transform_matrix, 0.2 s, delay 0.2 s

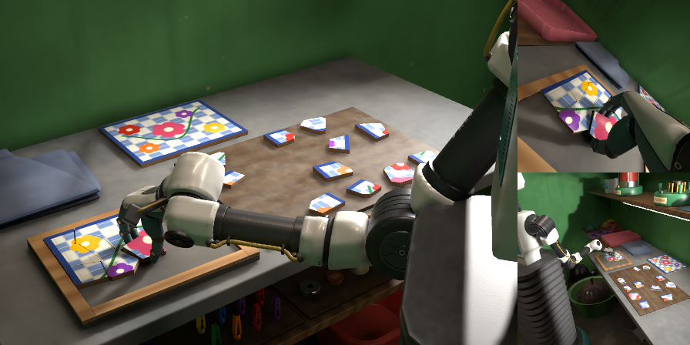R 589 -265 886, 15 -9 -98, 85 -50 18, 46, tips 16 15 125, 24 75 126, 7 77 126, -10 43 55, -22 42 51. Base. Camera 136 660 1599, 23 -84 -49, -97 -26 -1
matrix: 0.506 0.850 0.148 0.589 0.863 -0.497 -0.095 -0.265 -0.007 0.176 -0.984 0.886; gripper: 0.046; thumb: 0.016 0.015 0.125; index: 0.024 0.075 0.126; middle: 0.007 0.077 0.126; ring: -0.010 0.043 0.055; little: -0.022 0.042 0.051
base: 0.000 0.000 0.000

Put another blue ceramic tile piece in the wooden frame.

matrix: 0.506 0.850 0.148 0.593 0.862 -0.497 -0.095 -0.265 -0.007 0.176 -0.984 0.885; gripper: 0.031; thumb: 0.016 0.024 0.124; index: 0.024 0.071 0.125; middle: 0.006 0.072 0.125; ring: -0.010 0.044 0.055
